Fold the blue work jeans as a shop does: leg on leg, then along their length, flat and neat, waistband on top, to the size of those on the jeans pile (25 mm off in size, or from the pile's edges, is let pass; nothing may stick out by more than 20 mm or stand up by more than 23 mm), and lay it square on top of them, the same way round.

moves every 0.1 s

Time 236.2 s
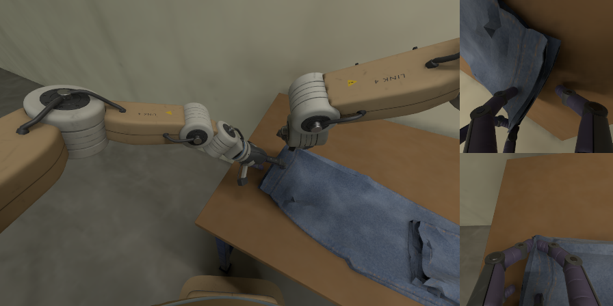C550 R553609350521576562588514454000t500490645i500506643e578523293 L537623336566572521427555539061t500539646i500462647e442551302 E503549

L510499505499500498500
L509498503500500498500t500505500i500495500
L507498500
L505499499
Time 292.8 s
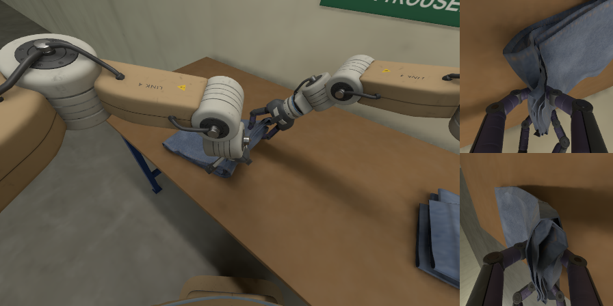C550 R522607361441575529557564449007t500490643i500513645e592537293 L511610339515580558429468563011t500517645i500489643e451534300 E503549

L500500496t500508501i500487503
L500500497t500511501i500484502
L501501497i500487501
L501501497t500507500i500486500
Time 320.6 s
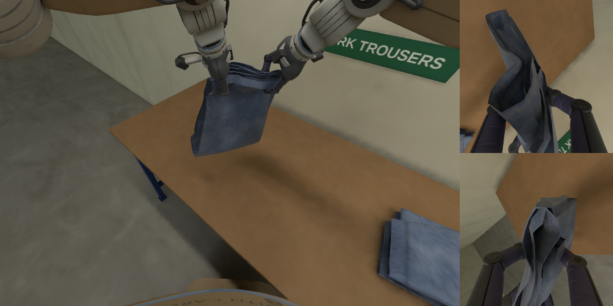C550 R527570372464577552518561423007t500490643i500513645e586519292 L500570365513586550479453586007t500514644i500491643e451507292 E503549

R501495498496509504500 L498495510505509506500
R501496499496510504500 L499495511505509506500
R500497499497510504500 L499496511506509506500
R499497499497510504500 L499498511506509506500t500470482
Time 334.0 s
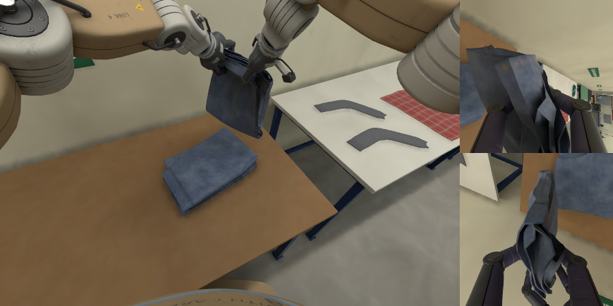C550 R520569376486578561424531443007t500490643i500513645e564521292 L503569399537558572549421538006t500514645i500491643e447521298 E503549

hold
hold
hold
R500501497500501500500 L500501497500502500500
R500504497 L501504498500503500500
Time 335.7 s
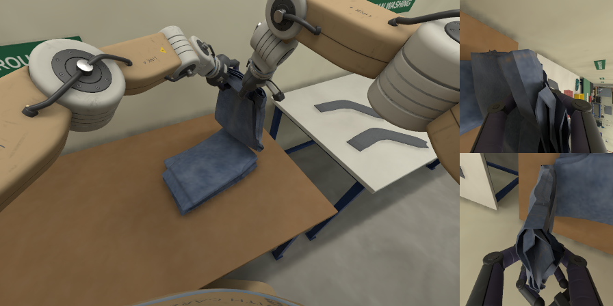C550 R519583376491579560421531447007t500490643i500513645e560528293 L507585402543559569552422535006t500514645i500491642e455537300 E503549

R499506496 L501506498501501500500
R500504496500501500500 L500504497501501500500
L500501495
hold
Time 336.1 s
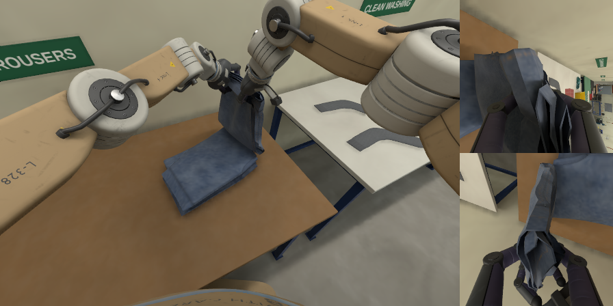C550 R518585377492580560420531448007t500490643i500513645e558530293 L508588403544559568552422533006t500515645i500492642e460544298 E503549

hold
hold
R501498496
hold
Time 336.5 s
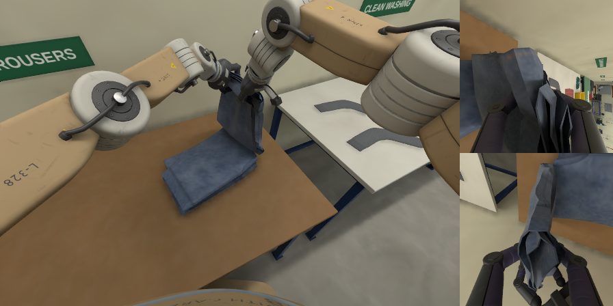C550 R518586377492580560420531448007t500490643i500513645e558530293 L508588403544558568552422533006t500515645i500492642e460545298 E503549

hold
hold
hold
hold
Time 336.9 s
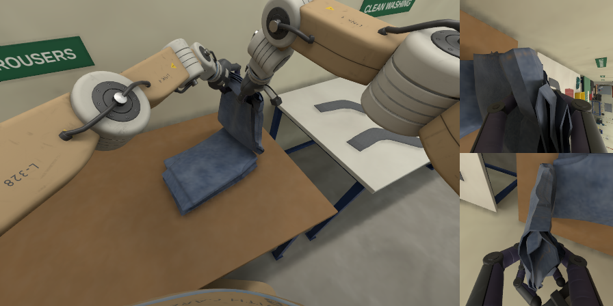C550 R518586377492580560420531448007t500490643i500513646e558530293 L508588403544558568552422533006t500515645i500492642e460545298 E503549

hold
hold
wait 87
Re497505501
Re497508502
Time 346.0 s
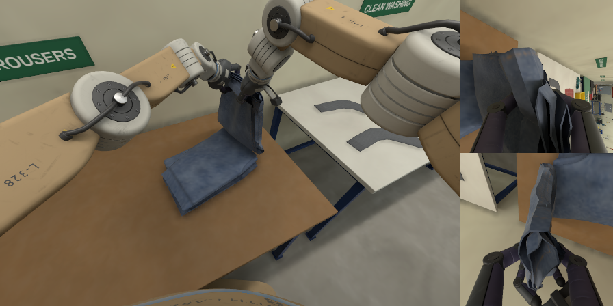C550 R518585377492580560420531448007t500490643i500513646e558530293 L508588403544558568552422533006t500515645i500492642e460545298 E503549

R501498496e498510502
Re500512502
Re501513502
Re502513501
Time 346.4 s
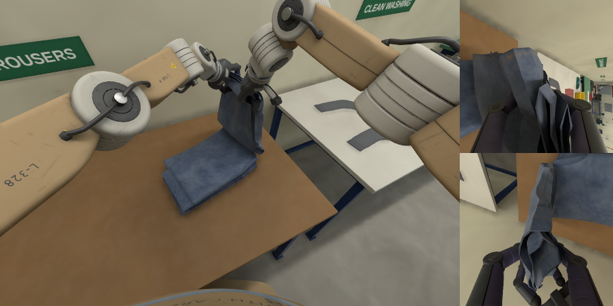C550 R518585377492580560420531448007t500490643i500513646e559535294 L508588403544558568552422533006t500515645i500491642e460545298 E503549

Re501511502
R500498496 L493501494501499499500e491496504
R499499495 L492501492e482490506
R497500494 L494498490e482491506
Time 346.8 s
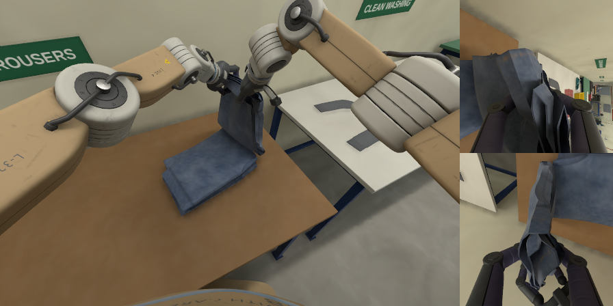C550 R518586376492580560420531448007t500490643i500513646e560538294 L507589402544558569551421533006t500514645i500492642e456542299 E503549

R497501494 L495498491e488497504
R497502494 L495501492e491500503
R497503494 L495503492
R497503494 L495503492
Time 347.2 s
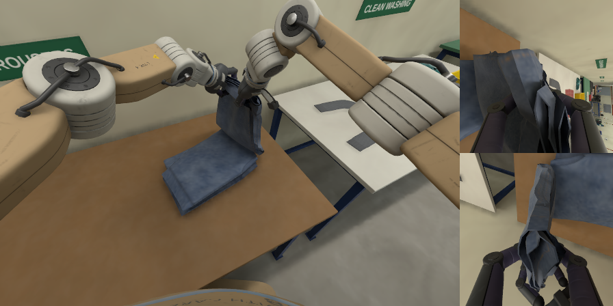C550 R517588375492580560420531448007t500490643i500513646e560540294 L505590401544558569552421533006t500515645i500492642e449540301 E503549

R496504493 L493503492
R495505492 L493504491
R494506492 L492505491
R493507491 L491506490
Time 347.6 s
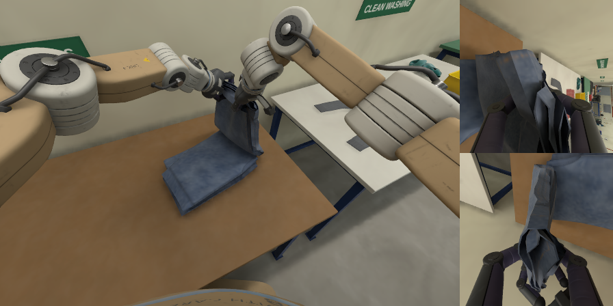C550 R515590373492580560420531448007t500490643i500513646e559543294 L503593399544558569551421533006t500514645i500492642e443539302 E503549

R492507490 L490506489
R491508489 L488506489501500499500
R490509489500499501500 L487507489501499499500
R490509489 L487508488501499499500
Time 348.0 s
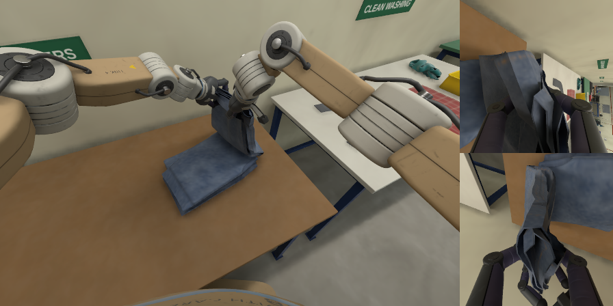C550 R511595370492580560420531448007t500490643i500513646e559546294 L498597395544557570551420533006t500514645i500492642e433539303 E503549

R490509489500499500500 L487508488
R490510489e494510498 L488509489500500499500
R490511489e495513498 L488509489
R491511489500499501500 L488510489
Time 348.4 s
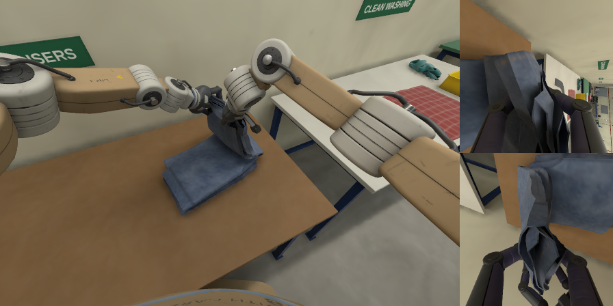C550 R505601366491580560421531447007t500490643i500513646e557551293 L492602391544556570549420533006t500514645i500492642e425540302 E503549

R491511489 L488511489501500499500
R492511490499500501500 L489510489
R491512490499500501500 L489510490500500499500
R491511490500499501500 L490510491500500499500
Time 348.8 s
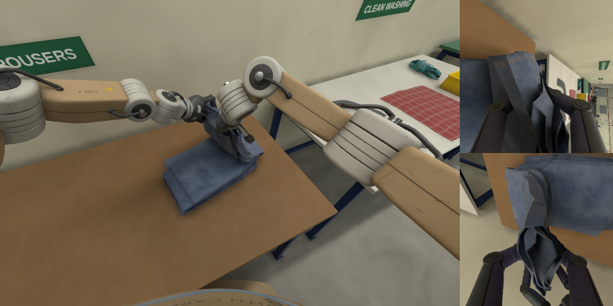C550 R501606363490580559421529446007t500490643i500513646e556555292 L487608387544555571548419533006t500514645i500492642e419543301 E503549

R492510491500499501500 L491510490
R494510492 L490509490
R494509492 L491508491501500499500
R494509492500499501500 L492509492
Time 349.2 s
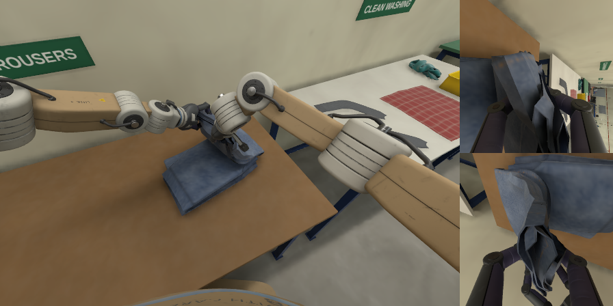C550 R497612360489580559421529445007t500490643i500514646e554559291 L482613384545555571547418533006t500514645i500492642e414546300 E503549

R494509493 L493508492500500499500
R495507493 L493506493
R496507493499500501500 L494507493
R496506494 L494506493
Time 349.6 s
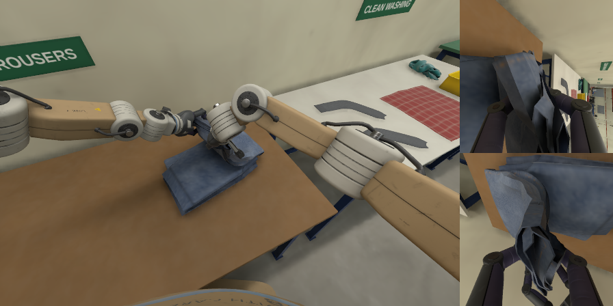C550 R494616357487581558422528444007t500490643i500514646e554561290 L479617381545555571547418534006t500514645i500492642e411548299 E503549

R497505495 L495504494
R499502496 L498502496
L500499498501500499500
hold
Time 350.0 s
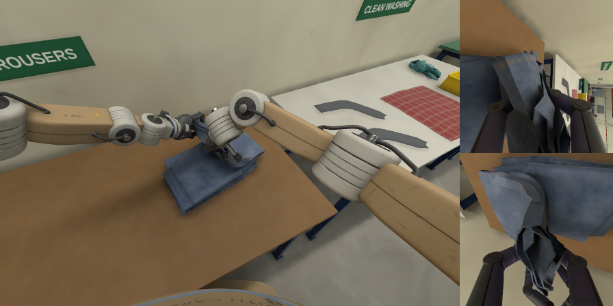C550 R493618357487581558422527444007t500490643i500514646e553562290 L478619380545554571546418533006t500514645i500492642e410550298 E503549

L501498498500500500500
hold
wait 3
R502498498 L501497498
R503498498 L503496498
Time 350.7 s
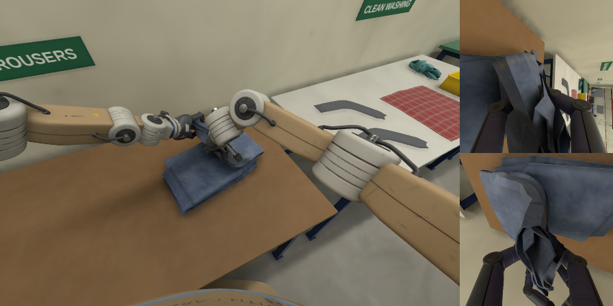C550 R493618357487581558422527444007t500490643i500514646e553562290 L478619380545554571546418533006t500514645i500492642e410550298 E503549

R504498498
hold
hold
hold
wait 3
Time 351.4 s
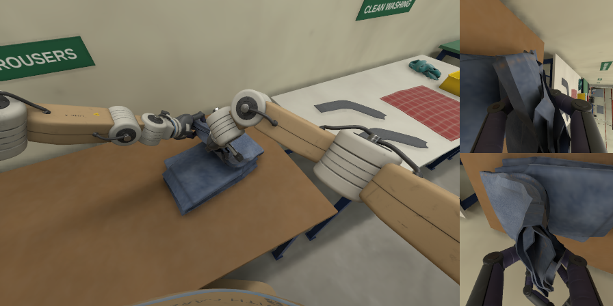C550 R494618357487581558422527444007t500490643i500514646e554562290 L478619380545554571546418533006t500514645i500492642e410549298 E503549

B498503500
B491511500
R500498497 B483522500
B478528500
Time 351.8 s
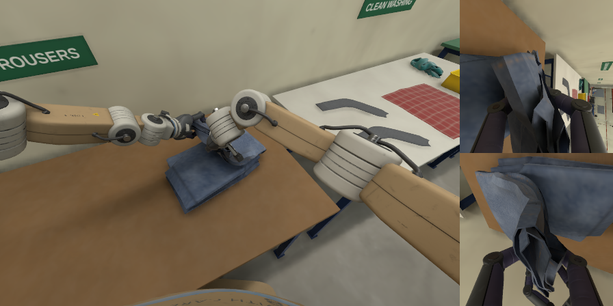C550 R493618356487581557422527444007t500490643i500514646e552562289 L478619379545555571546418534006t500514645i500492642e408549297 E503549

B478528500
B483521500
R503499500500500500500 B492510500
hold
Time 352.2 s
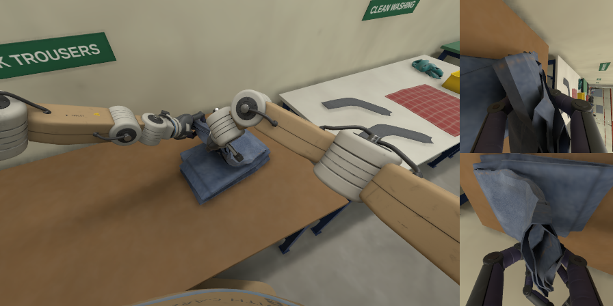C549 R495618357487581558422528444007t500490643i500514646e556562291 L479618381545554571546418533006t500514645i500492642e413550300 E503549

hold
hold
hold
hold
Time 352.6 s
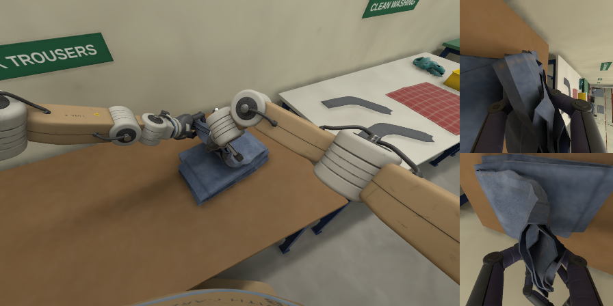C550 R493618356487581558422527444007t500490643i500514646e553562290 L478619380545554571546418533006t500514645i500492642e410549298 E503549

hold
hold
hold
hold
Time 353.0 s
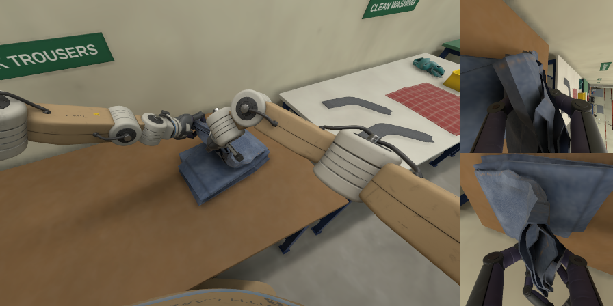C550 R494618357487581558422527444007t500490643i500514646e553562290 L478619380545554571546418533006t500514645i500492642e410549298 E503549

hold
hold
L501498498
R502502498e499504500 L501502498e499512499
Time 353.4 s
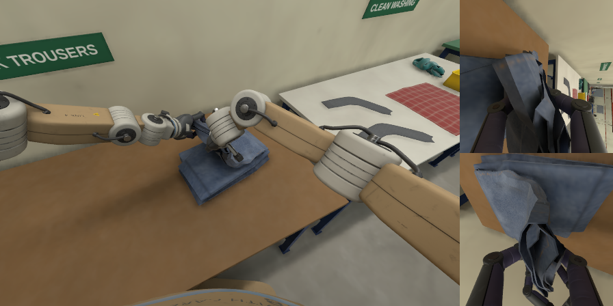C550 R494618357487581558422528444007t500490643i500514646e553562290 L478619380545554571546418533006t500514645i500492642e410549298 E503549

R502511498e499513500 L501510498e496527497
R501518498e499521499 L500518499e495537496
R501521499e499524499 L500522499e497539496
R502522499e499524499 L501521498e498538496
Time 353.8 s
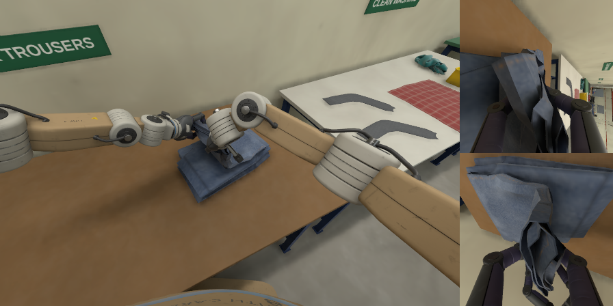C550 R494619356487581558422527444007t500490643i500514646e554564289 L478620380545554571546418534006t500514645i500492642e408556296 E503549

R502518498e500522500 L501517498e498534496
R501510498e499516501 L501510499e498527497
Le499515498
R501498498
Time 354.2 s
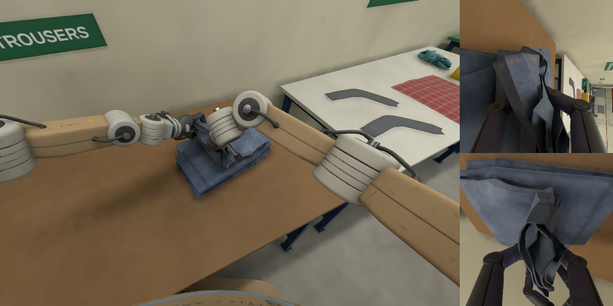C550 R494617356487581558422528444007t500490643i500514646e554564289 L478618379545554571546418533006t500514645i500492642e406560294 E503549

hold
hold
hold
hold
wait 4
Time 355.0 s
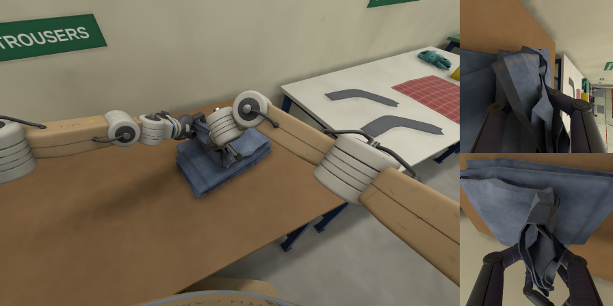C550 R494618356487581558422528444007t500490643i500514646e554564289 L478619380545554571546418533006t500514645i500492642e406560294 E503549

R502494498 L502493498
R502489498500499500500 L502488499500500501500
R503486499 L503485499
R504484500 L504484500
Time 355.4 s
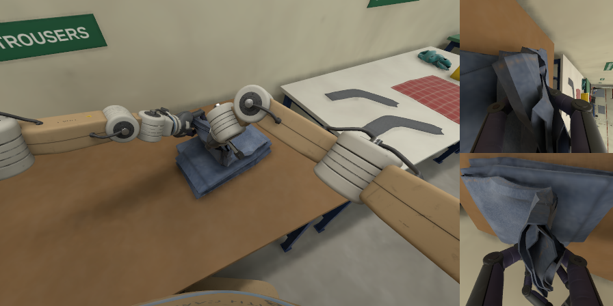C550 R494614356487581557422527443007t500490643i500514646e554563290 L479615380545555571547418534006t500514645i500492642e406558295 E503549

R504483500 L504483501
R505483500 L505482501
R506481501 L507480501
R507480501 L508479502
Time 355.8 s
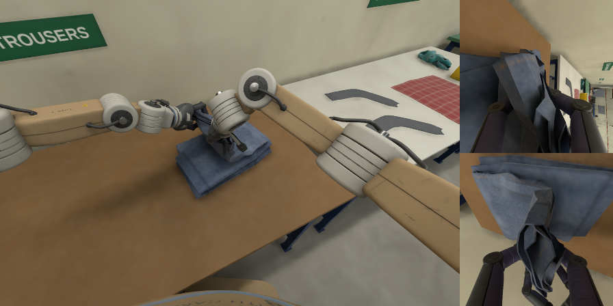C550 R496607357487581558422528443007t500490643i500514646e554559291 L480608381545555571547418534006t500514645i500492642e407555296 E503549

R508479501500501500500 L509479502
R508478502 L510478503
R510477503 L512476505501501499500
R513475505501501500500 L514475507501501498500
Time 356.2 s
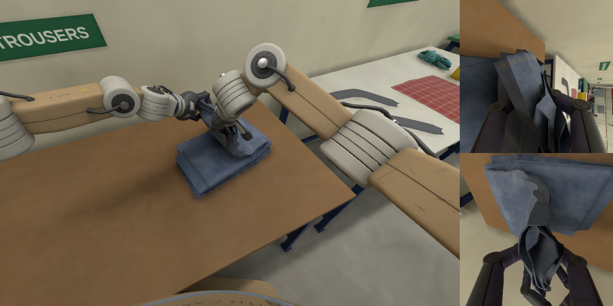C550 R499599359487581558422528444007t500490643i500514646e555554292 L484599383545554571546418533006t500514645i500492642e410550298 E503549

R516474507501501499500 L517475508502500498500
R518473508 L519474510503500497500
R519474509501501499500 L521475510503500497500
R520475510501501499500 L522476511503500497500
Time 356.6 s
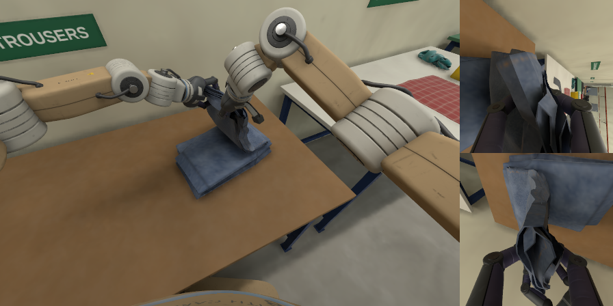C550 R506588364489580559422529445007t500490643i500514646e557547293 L492589388548550572543415531006t500515645i500492642e416547300 E503549

R520478509501501499500 L521479511503500497500
R519481508501501499500 L520482510503500497500
R518483507501501499500 L519484509504500497500
R517485507 L518486508503499497500i500537475
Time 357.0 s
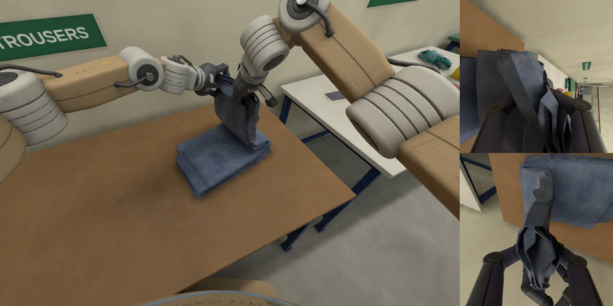C550 R514580369491580559421531446007t500490643i500514646e560541294 L501582393550545574540412527006t500515645i500492642e425545302 E503549

R515487506501500499500 L517487508503499497500
R515487506501501499500 L517487508503499498500
R515488506501501499500 L516488507503499498500
R515489505501501499500 L515489506503499498500
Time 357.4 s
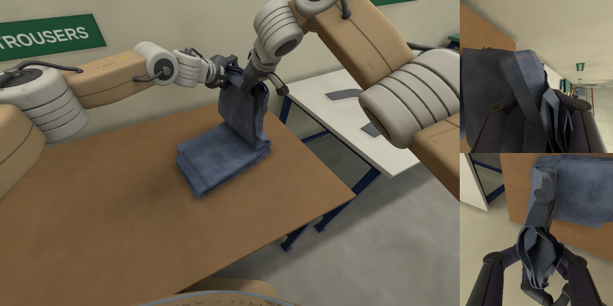C550 R520576373492580560421532447007t500490643i500514646e562536294 L508577398550541576537410525006t500515645i500492642e434544303 E503549

R513490504 L514491506503499498500
R512491504 L513491506503499498500
R512492504501501500500 L513493505503498498500
R511493503501501499500 L511494505
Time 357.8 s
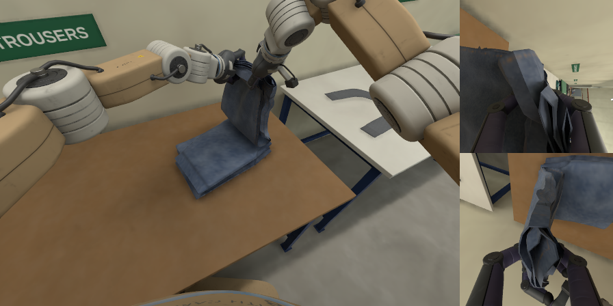C550 R525572376493579561421533448007t500490643i500514646e564533294 L514575402550538578534409522006t500515645i500492642e443544302 E503549

R510495502 L511495504502499499500
R508496501 L509496503502499499500
R507496501 L507497502502498499500
R506497500501501500500 L505497500502498499500
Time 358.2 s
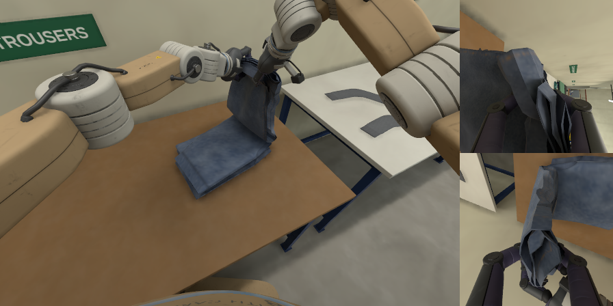C550 R529571378494579561421533449007t500490643i500514646e564532294 L519574405550536579533408521006t500515645i500492642e455544300 E503549

R504497498 L502497498
hold
hold
hold
